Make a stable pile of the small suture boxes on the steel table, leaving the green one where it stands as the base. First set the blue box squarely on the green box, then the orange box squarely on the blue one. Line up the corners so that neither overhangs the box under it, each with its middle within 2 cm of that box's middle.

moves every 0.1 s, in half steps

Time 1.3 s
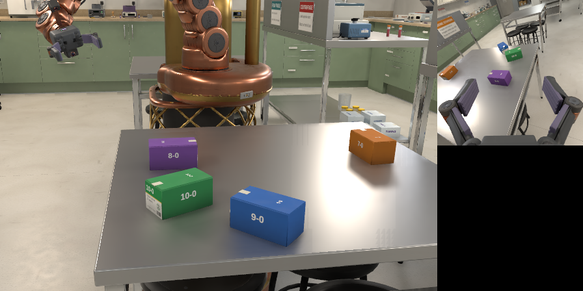C518 R412532539556518419418525449096e396478628

R500500500500500500490
R513504489502496502500
R527508473504492504500
R547514453507488507500
R562518437507484511500
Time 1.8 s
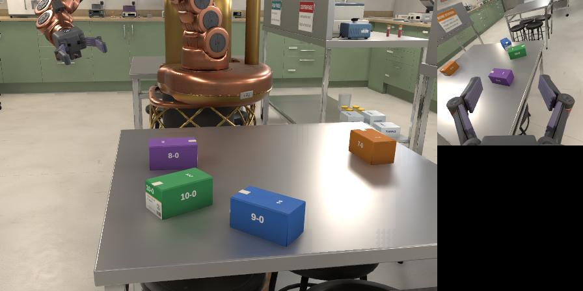C518 R419534532560523424421524444086e396476621

R571522428509482513500
R571522428510484515500
R573522428508484515500
R572520426508484515500
R570522426508486515500
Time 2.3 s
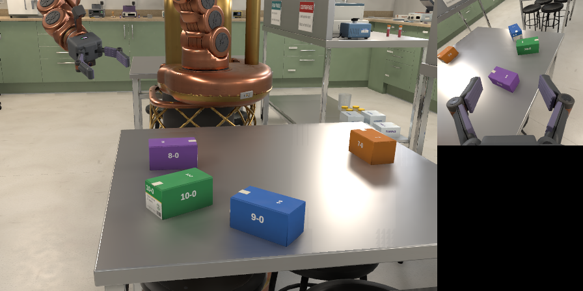C518 R438540512568537437428519433086e403472594

R573520428506488513500
R573520428504488514500
R572520426504490514500
R570522424503492512500
R568520424503492512500
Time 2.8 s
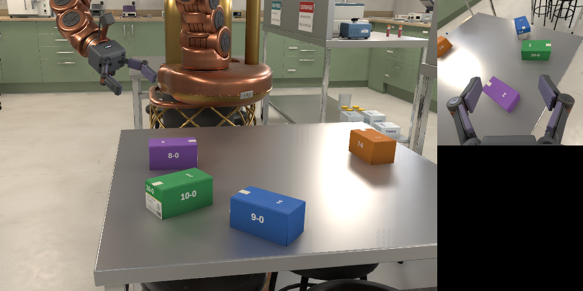C518 R458546493570548447434515426086e415471569

R568520424503492512500
R568520424501494512500
R568520422499496510500
R568520422499498510500
R566522422499498510500
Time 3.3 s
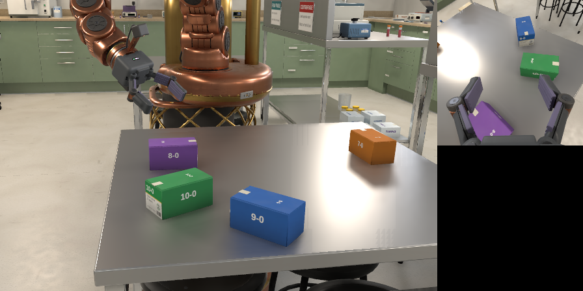C518 R476551472568555452438510422086e433473546

R566522422501498508500
R566520420499498508500
R566520420499500508500
R566524422499500508500
R564522421497500508500
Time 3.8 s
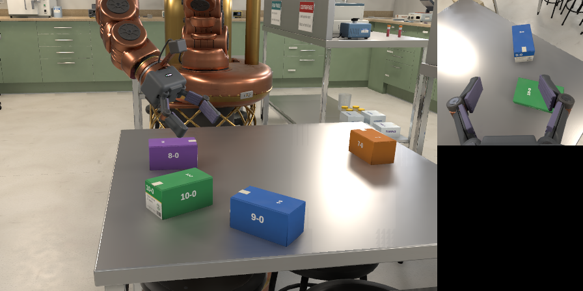C518 R494557452566561455440506420086e452479527

R564524423499500508500
R564522421499500508500
R564522421499500508500
R564524421497500508500
R558520427497500506500
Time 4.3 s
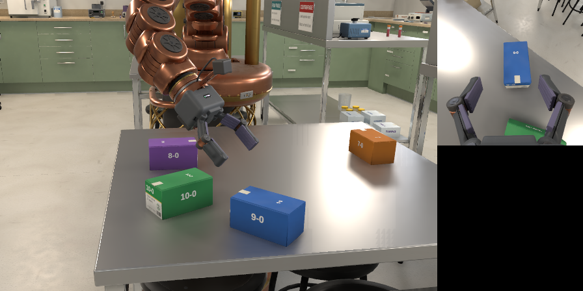C518 R511564432562566457442502419086e471490511

R552518438496500504500
R537514454498502504500
R527510467498502502500
R512504479
R501502490
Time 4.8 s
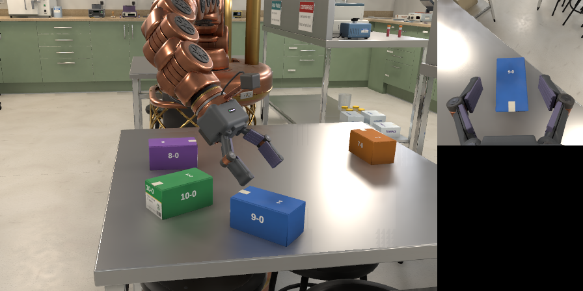C518 R519568422560567458442501419086e480502505

R498496496498500500500
hold
hold
R502508498
R508526495
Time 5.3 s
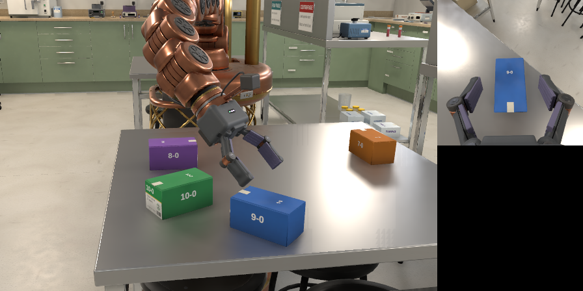C518 R520569422560567457442500418086e480502504

R513544493500502500500
R515558492
R515562492
R511554493
R507534493
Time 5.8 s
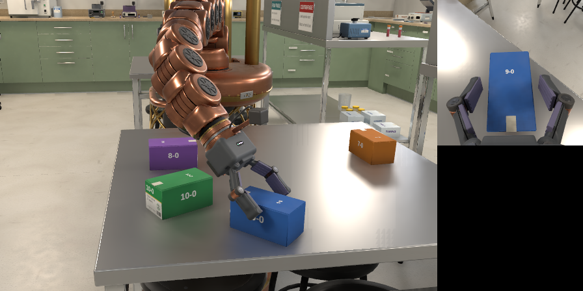C518 R523582420560567457442500419086e483515502

R506526495
R504516498
hold
hold
R500498500500500500473
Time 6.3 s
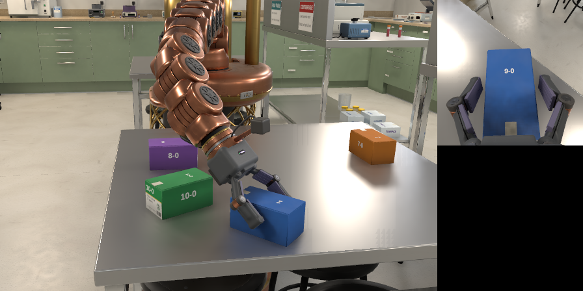C518 R524585419560567457441500419086e483519502

hold
hold
hold
hold
hold
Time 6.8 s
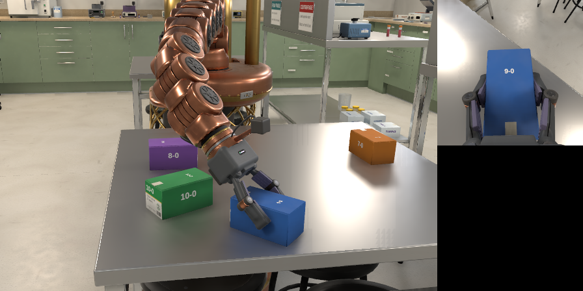C518 R524585419560567457442500419061e484519502

hold
hold
R498482500
R498466500500502500500
R498466500500512500500
R498480502500522500500
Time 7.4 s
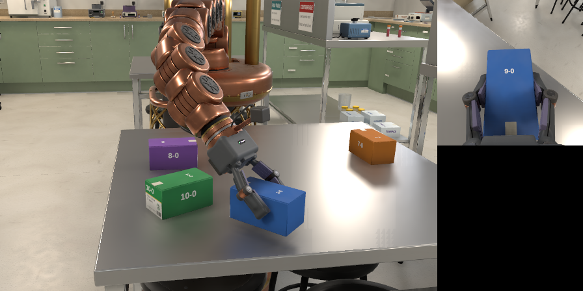C518 R523580419558567455439500421061e484513503

R494482505500530500500
R489482505500536500500
R487486509500538502500
R485488512500538502500
R483488512500538502500
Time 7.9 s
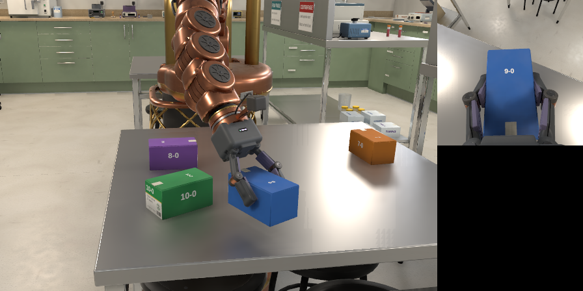C518 R521576421542567438417500444061e490499508

R483488512500538502500
R481490514500538500500
R482488516500538500500
R482490516502538502500
R481488514502538502500
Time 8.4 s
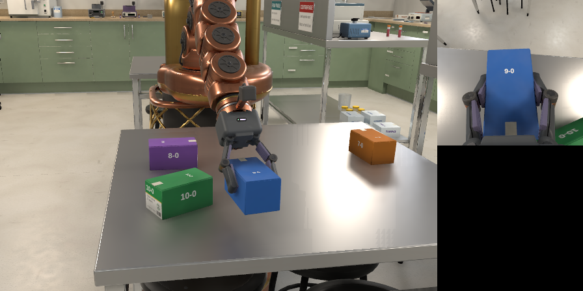C518 R515573425519567428403500475061e498491515

R480488516500538502500
R482488518500540500500
R482488516500540500500
R481488514500538502500
R479486512500538502500
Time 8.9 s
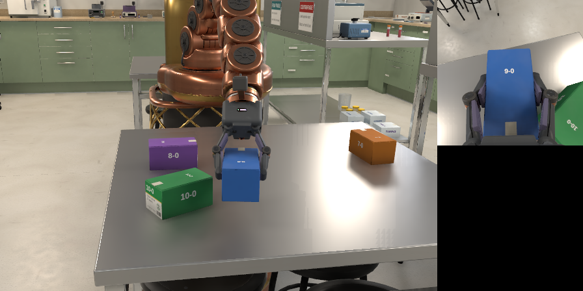C518 R510570429494567426400501509061e506487520

R481484512500540502500
R481484512500540500500
R483484512500540500500
R483484510500538502500
R483486512500538502500
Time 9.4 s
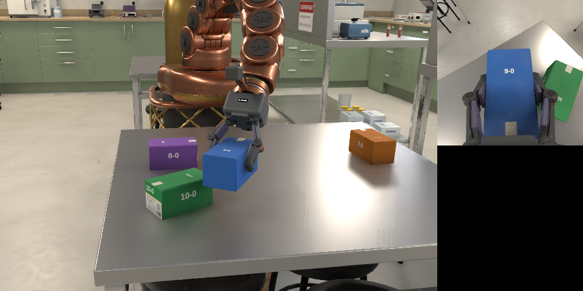C518 R505566433469568433409500542061e516485521

R483488512500540502500
R485488510498540500500
R487492509498538500500
R485492512498538502500
R489494509498534502500
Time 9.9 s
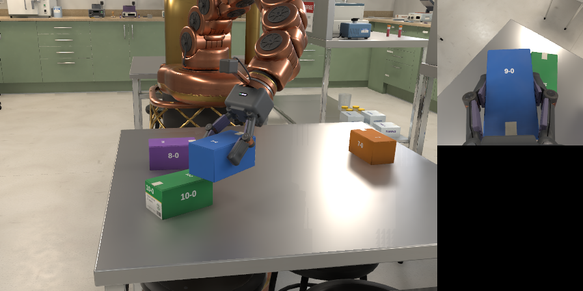C518 R501564436448568447429500570061e527489520

R491498507500528500500
R492500503500520500500
R498498502498512502500
R498498500498506502500
R500500500
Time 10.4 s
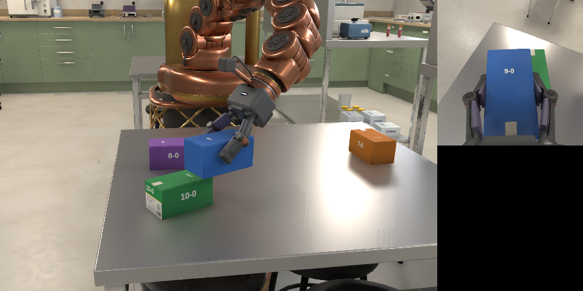C518 R499564438440567456441500581061e532493518

hold
hold
R478500504
R457500509
R433504513
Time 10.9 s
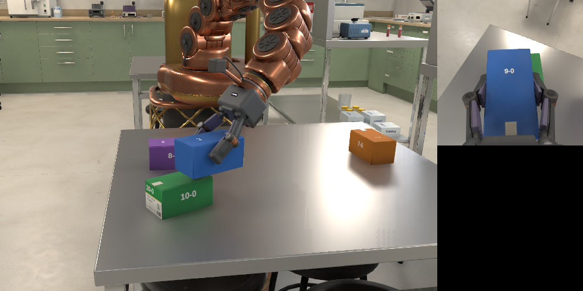C518 R493564439440567456441500581061e529492518

R423510516
R437522515
R461528508
R482526504
R490520503
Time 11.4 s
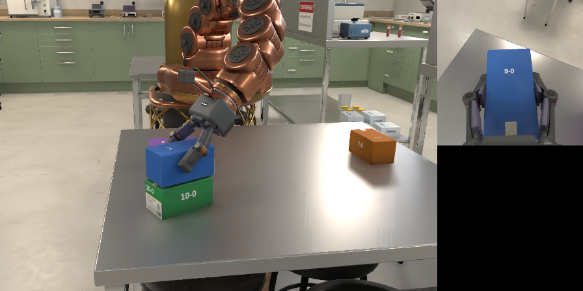C518 R481570442440567456441500581061e518493518

R498512502
R500508500500500500524
hold
hold
hold
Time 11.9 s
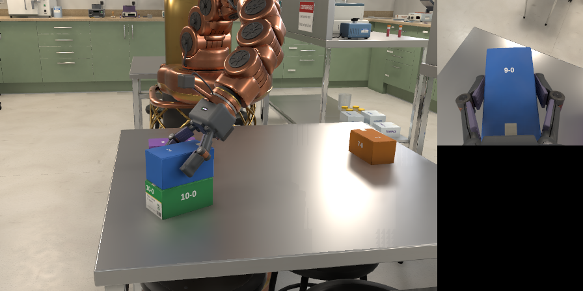C518 R481572442440567456441500581076e519494518

hold
hold
hold
hold
R507480505
R513462511
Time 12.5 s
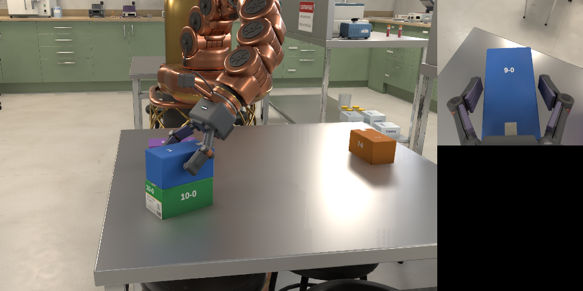C518 R482570442440567456441500581085e519493519

R518446514
R520446516
R539458528500490500500
R563480541500480500500
R580496552502476500500
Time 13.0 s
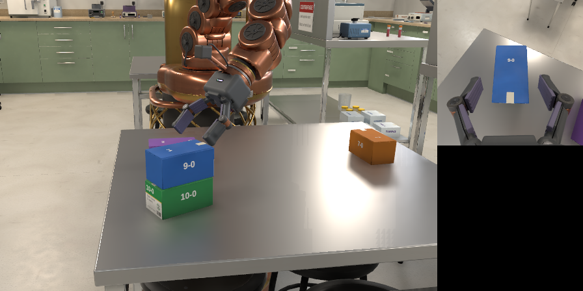C518 R491559449443567451435500576085e518480525

R586508555502474500500
R589514557502474498500
R589518561504474498500
R589516561504472498500
R589514561504472498500e536482536
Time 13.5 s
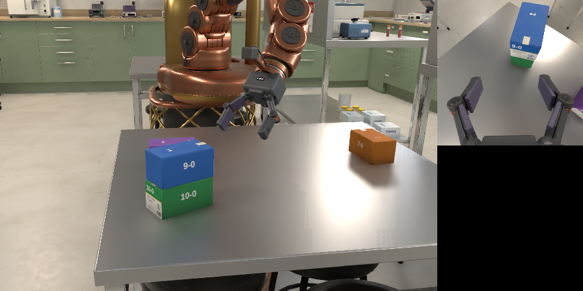C518 R515562464457567440419500558085e523473535

R587516561504474498500e544484537
R589516561504474498500
R591512558504472498500
R591514562504472500500
R591510560504474500500
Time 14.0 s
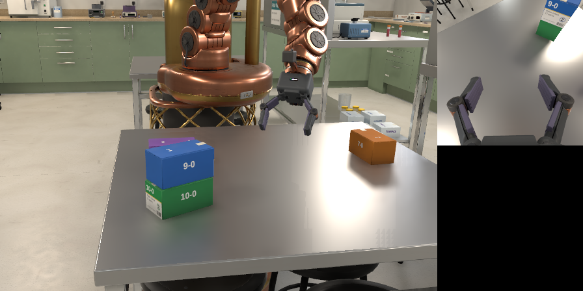C518 R538565480473569432407500536085e535470546

R591508560504474498500
R589508561504472498500e551492547
R589508561502472500500
R589508561504474500500
R589508563504474500500
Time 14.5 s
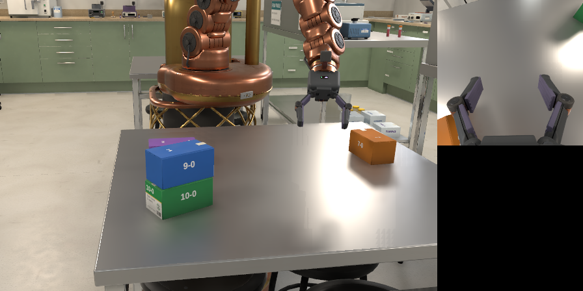C518 R562567495490570429401500513085e549468558

R589506563504472500500
R589506563502472500500e548498551
R589506561502474500500e550500551
R587506559502474500500e545502547
R576506552502476498500e537504540
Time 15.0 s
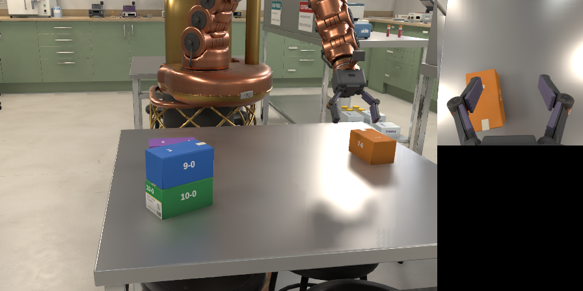C518 R585568511507571430401499489085e562468571

R561506544502478500500e528504533
R544506531502484500500e519504522
R530504521502490500500e511502513
R515502510502494498500e505500506
hold
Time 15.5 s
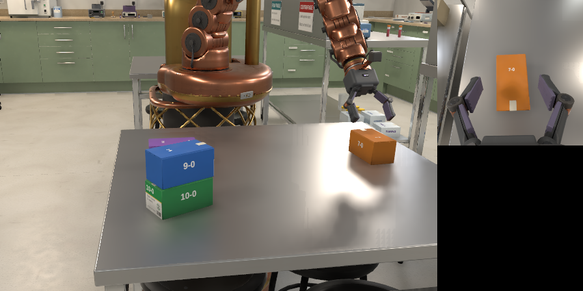C518 R597570519516572432403500477085e567469577

R500500500
hold
R500504498
R499526492
R500550484
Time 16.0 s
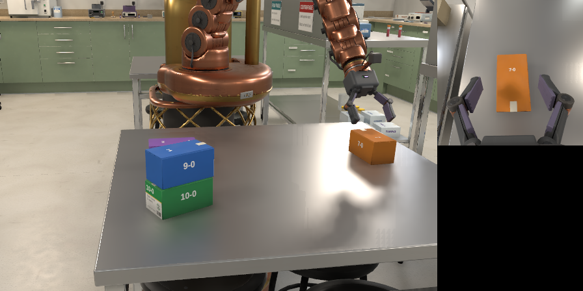C518 R597572518517572433403500476085e567471576

R500560482
R502556482e502552462
R500546486e500546466
R501532492e502532480
R502514496e503516492
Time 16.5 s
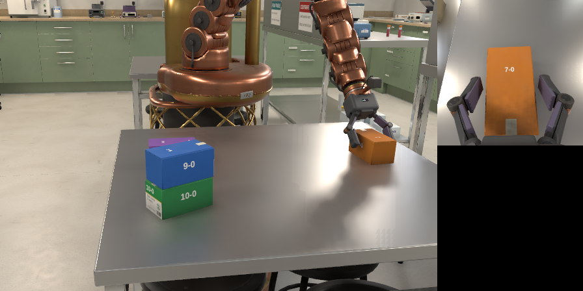C518 R597585515516572433403500477085e569483568

Re500504498
hold
R500498500500500500474
R500500500
hold
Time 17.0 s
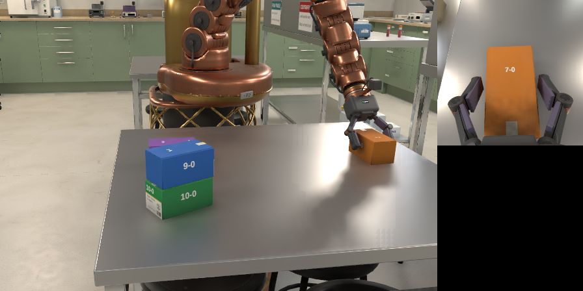C518 R597586514517572433403500476081e569484567

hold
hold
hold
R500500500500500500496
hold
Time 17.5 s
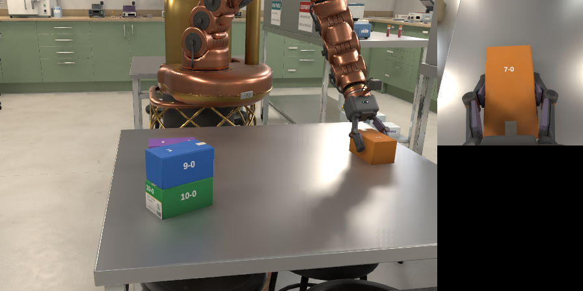C518 R597586514517572433403500476061e569484567

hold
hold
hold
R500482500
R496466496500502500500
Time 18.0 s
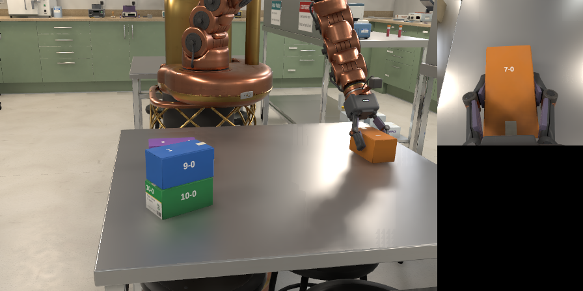C518 R597584514516572432403500476061e569483568

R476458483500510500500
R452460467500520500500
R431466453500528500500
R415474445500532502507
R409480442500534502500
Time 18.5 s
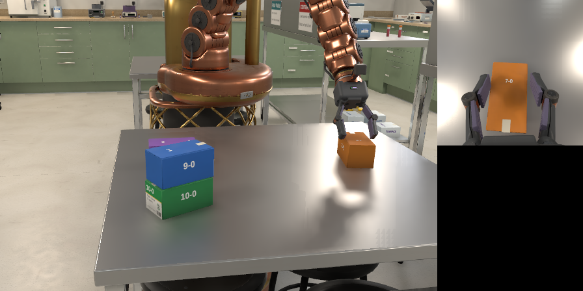C518 R581575504502572431400500498062e559475562

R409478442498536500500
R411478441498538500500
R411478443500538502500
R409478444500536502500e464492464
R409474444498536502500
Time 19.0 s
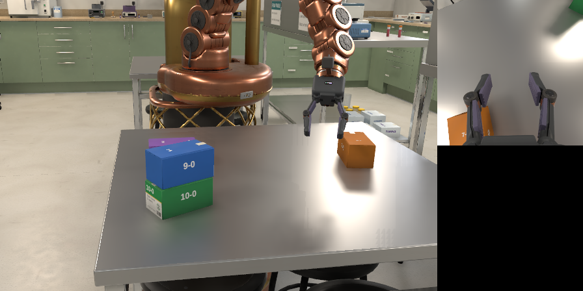C518 R557569488479572434405500530059e547473552

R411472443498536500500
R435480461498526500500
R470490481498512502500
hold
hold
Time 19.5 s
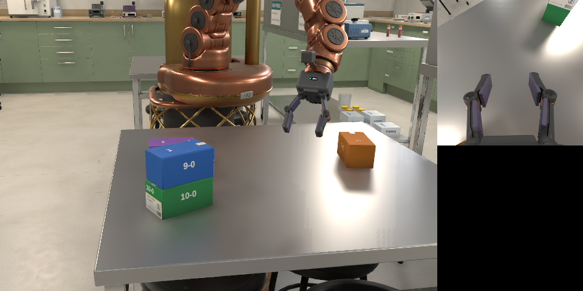C518 R546566482469572438410500544059e540472546

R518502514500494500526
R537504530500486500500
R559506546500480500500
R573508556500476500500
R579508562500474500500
